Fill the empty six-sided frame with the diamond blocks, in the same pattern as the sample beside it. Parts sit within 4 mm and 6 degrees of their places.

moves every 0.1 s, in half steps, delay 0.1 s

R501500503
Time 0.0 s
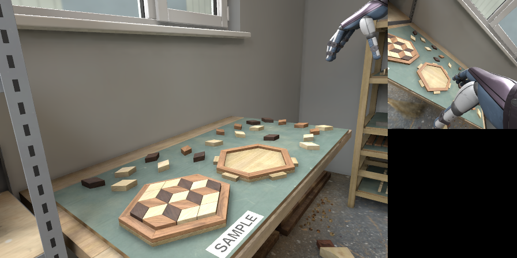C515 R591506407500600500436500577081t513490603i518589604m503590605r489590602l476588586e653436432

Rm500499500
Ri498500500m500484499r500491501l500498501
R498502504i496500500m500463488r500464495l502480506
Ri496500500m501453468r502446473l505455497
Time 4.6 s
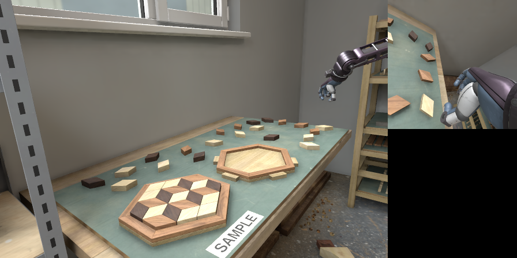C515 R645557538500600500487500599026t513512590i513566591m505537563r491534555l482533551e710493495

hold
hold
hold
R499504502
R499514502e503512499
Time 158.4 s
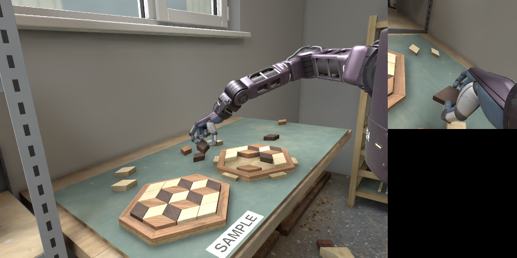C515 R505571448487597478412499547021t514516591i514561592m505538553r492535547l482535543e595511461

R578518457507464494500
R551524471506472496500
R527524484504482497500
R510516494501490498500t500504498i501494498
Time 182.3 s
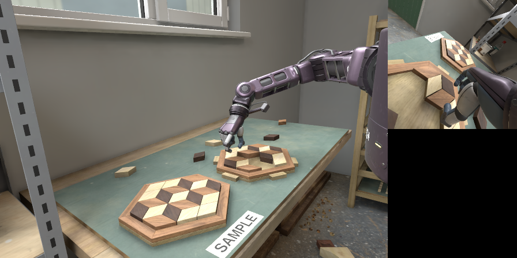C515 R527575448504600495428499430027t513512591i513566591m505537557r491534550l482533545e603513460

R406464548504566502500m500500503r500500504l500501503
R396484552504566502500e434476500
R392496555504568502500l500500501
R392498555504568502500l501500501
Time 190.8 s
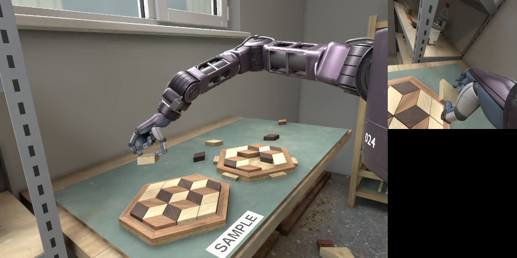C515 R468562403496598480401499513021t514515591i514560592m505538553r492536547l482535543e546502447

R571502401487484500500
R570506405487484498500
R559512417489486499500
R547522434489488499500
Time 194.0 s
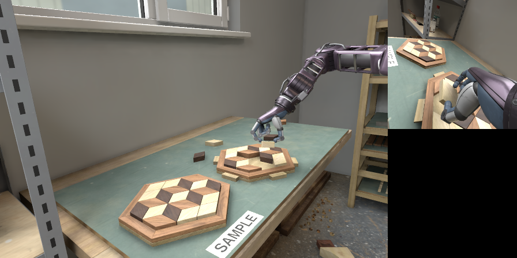C515 R551567437492594466402499520021t514515591i514560592m505538553r492536547l482535543e622508494

hold
hold
hold
hold
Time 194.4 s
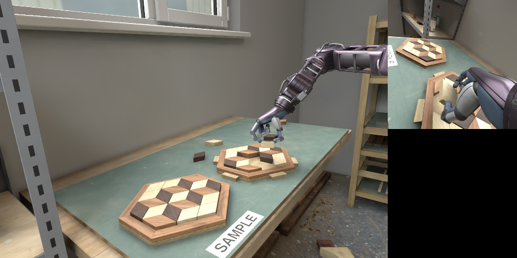C515 R550567437493594466402499520021t514515591i514560592m505538553r492536547l482535543e623508494

hold
R504508500
R504520500
R504534500
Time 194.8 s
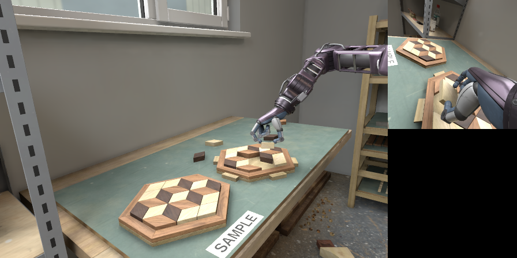C515 R551569436493594466402499520021t514515591i514560592m505538553r492536547l482535543e623508494

R503540499t499508497
R503534499
R502520501
R502508501
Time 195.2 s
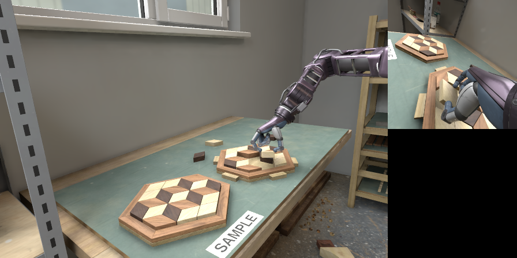C515 R551575436493594466402499520021t513516591i514560592m505538553r492536547l482535543e622513494

hold
R503500499
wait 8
R504500502
hold
hold
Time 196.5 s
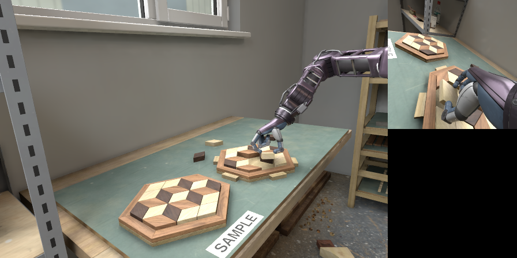C515 R551576436493594467402499520021t513516591i514560592m505538553r492536547l482535543e622514494

R502500501
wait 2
R502504501503500499500
R500506500503502499500
R500508500
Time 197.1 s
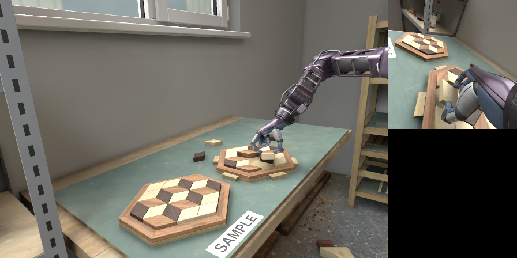C515 R551577437493594467402500520021t513516591i514560592m505538553r492536547l482535543e622514494

R503508499
R504508500
R504506500503500499500
R504506497510500498500
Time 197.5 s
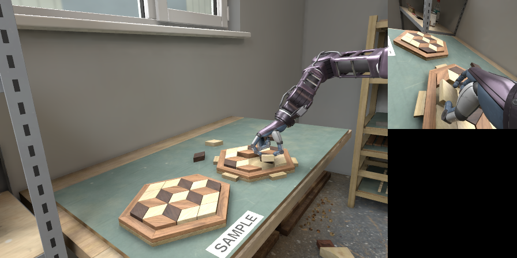C515 R551578436493594468402500521021t513516591i514560592m505538553r492536547l482535543e621515493

R503508495518500495500
R501510494525500494500
R501510494529500496500e449488478
R503512495529500496500
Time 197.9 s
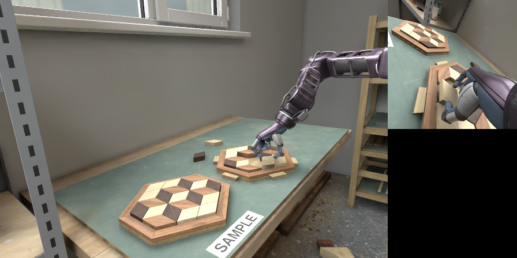C515 R551580436496598481402500521021t513516591i514560592m505538553r492536547l482535543e616515492

R503516495524500496500
R503514495515500496500
R504510497
hold
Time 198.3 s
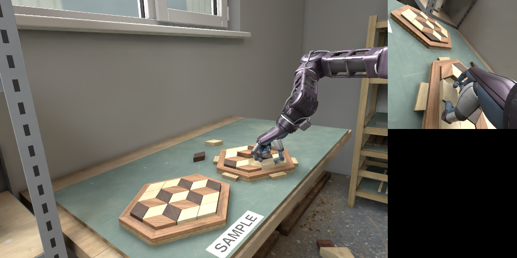C515 R551583435499600495402500521021t513516591i514561592m505538553r492536547l482535543e608514488

R504502500t501507497i501491498
hold
hold
Rt501503499i501495498
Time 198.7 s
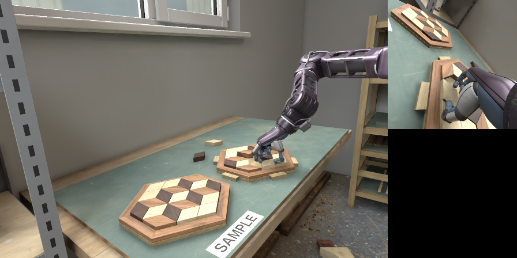C515 R551583435499600495402500521020t513517591i513561593m505538553r492536547l482535543e607514488

R503502499t500499500i500499499
R503498499t500497500i500502499
R502494501t498495500i500504499
R502482501t499496500i499505500
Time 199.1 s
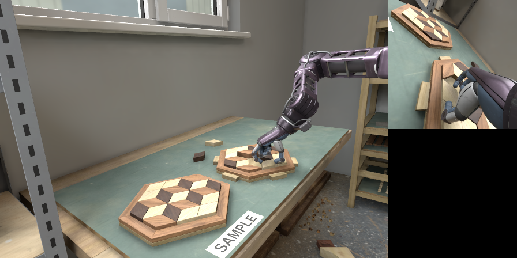C515 R551583435499600495402500520022t513515590i514562592m505538553r492536547l482535543e607514487

R503470504t500498500m500499504r500500501l500499503
R508458517500504500500i500502500m500499506r500498505
R516452536500510500500i500500499m500499506r500500504l500498505
R525460569500516500500m500500505r500499503l500499502
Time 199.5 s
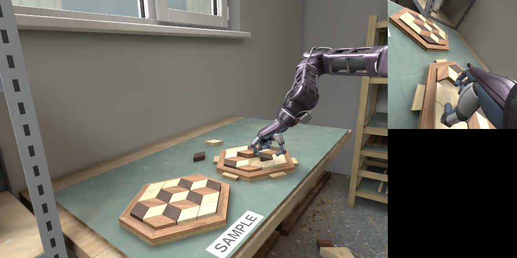C515 R552577437499600495403500522027t513512591i513567592m505536558r492534550l482534545e609511489

R533474598503520499500r500500502l500500501e585484531
R539488614503524499500m500500502l501500501e596490530
R540496616503524499500r500500502e597500524
R541500615503522499500m500500501e594510516
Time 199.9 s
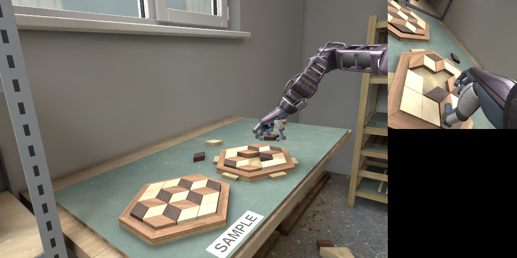C515 R558572456498600496407500536027t513512591i513566591m505536561r492534553l482533547e626507495

R543502615503524499500r500500502l500500501e594512511
R541500615503524499500l500500502e582512505
R540498616503524499500
R539500614503522499500
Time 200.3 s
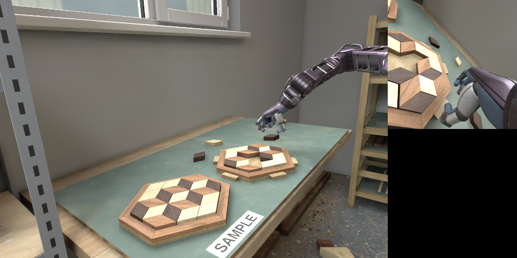C515 R566572480499600497414500551027t513512591i513566591m505536562r492534555l482533549e645510497

R541502615503522499500
R538508611503524499500
R536516601503524499500
R527528579503520499500
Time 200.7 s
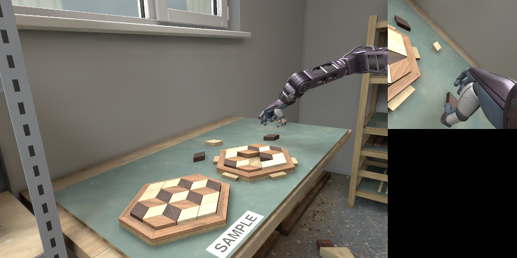C515 R574573502499600499423500564027t513512591i513566591m505536562r492534555l482533550e658512496

R521536554503516499500
R511534528503512499500
R505522509503508499500
R502510501
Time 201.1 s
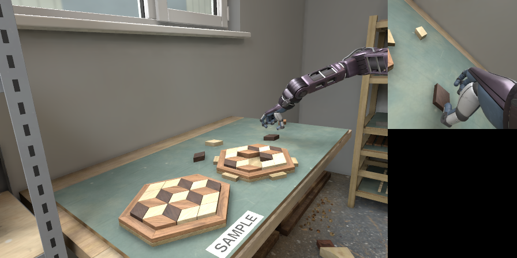C515 R577579513500600500430500572027t513512591i513566591m505536562r492534555l482533550e659513496

hold
hold
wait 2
R501510498497502501500
R499520497
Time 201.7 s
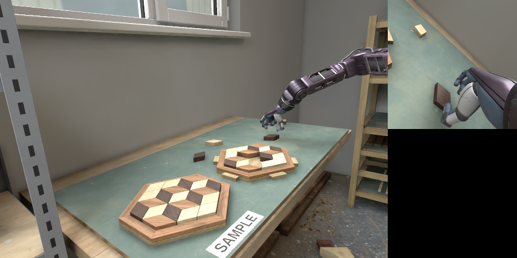C515 R577580512500600500431500573027t513512591i513566591m505536562r492534555l482533550e659514496

R501528498
R501530498
R503524499
R503516499
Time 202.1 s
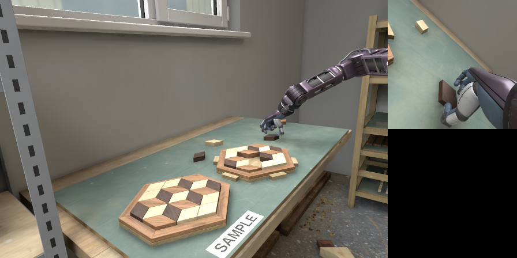C515 R577586512500600499432500573027t513512591i513566591m505536562r492534555l482533550e657514497

R503508499
hold
hold
Rt501505500i501495500
hold
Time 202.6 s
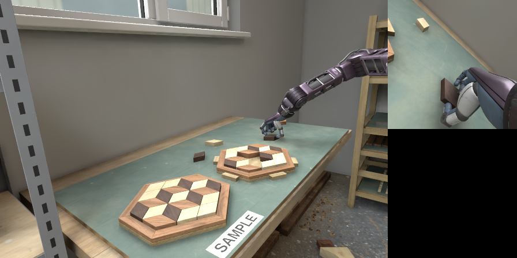C515 R577587512500600499432500573027t513512591i513566591m505536562r492534555l482533550e656515497

Ri501495500
Rt501500500i499500500
Rt500500499i500498499
Rt500503499i501495498m500500498r500500498l500500498
R502498501t500505499i501493498m500500497
R502486501t500504499i501496499r500500498l501500498
